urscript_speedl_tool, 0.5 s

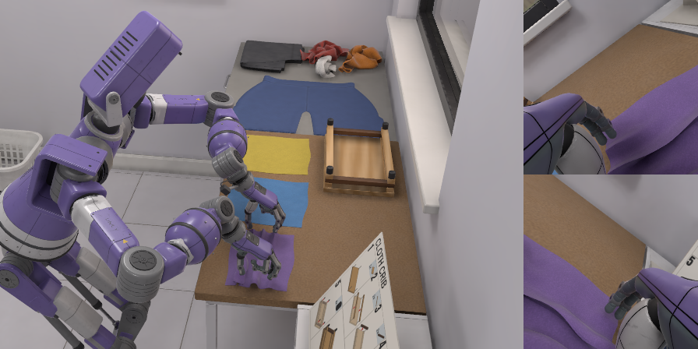R 28 1169 1375, 0 100 0, 100 0 -9, 58, tips 15 10 124, 24 82 126, 6 83 125, -10 40 66. L 44 1166 1574, 0 100 0, -100 0 8, 57, tips 15 -10 124, 24 -82 125, 6 -83 125, -10 -40 66. Base. Camera 1209, 2 53 85, 100 -3 0

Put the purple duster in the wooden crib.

speedl(in_tool([-0.002, 0.064, -0.008, 0.00, 0.00, -0.02]), a=5) # right
rq_move(105) # right
set_thumb([0.000, 0.000, 0.000]) # right
set_index([0.000, 0.000, 0.000]) # right
set_middle([0.000, 0.000, 0.000]) # right
set_ring([0.000, 0.000, 0.000]) # right
speedl(in_tool([0.003, -0.076, -0.005, 0.00, 0.00, -0.03]), a=5) # left
rq_move(106) # left
set_thumb([0.000, 0.000, 0.000]) # left
set_index([0.000, 0.000, 0.000]) # left
set_middle([0.000, 0.000, 0.000]) # left
set_ring([0.000, 0.000, 0.000]) # left
set_base([0.000, 0.000, 0.000])
